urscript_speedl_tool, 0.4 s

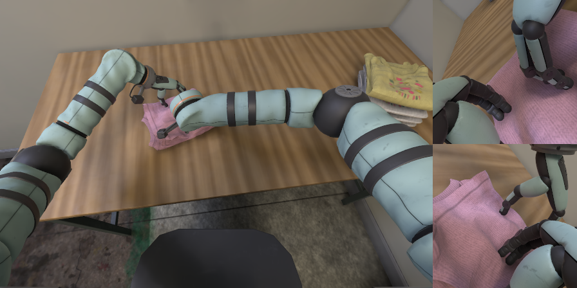R -102 504 359, -1 100 3, -35 -3 94, 44, tips 13 11 105, 18 68 106, 3 67 105. L -145 505 452, 3 100 2, -89 4 -46, 44, tips 13 -11 104, 18 -68 105, 3 -68 105. Base. Head 0 52. Camera 530, 0 87 49, 100 0 0

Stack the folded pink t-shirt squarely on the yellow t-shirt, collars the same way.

speedl(in_tool([-0.001, 0.000, 0.002, 0.00, 0.00, 0.00]), a=5) # right
rq_move(115) # right
set_thumb([0.000, 0.000, 0.000]) # right
set_index([0.000, 0.000, 0.000]) # right
set_middle([0.000, 0.000, 0.000]) # right
speedl(in_tool([0.000, 0.000, 0.008, 0.00, 0.00, 0.00]), a=5) # left
rq_move(115) # left
set_thumb([0.000, 0.000, 0.000]) # left
set_index([0.000, 0.000, 0.000]) # left
set_middle([0.000, 0.000, 0.000]) # left
set_base([0.000, 0.000, 0.000])
set_head([0.00, 0.00])
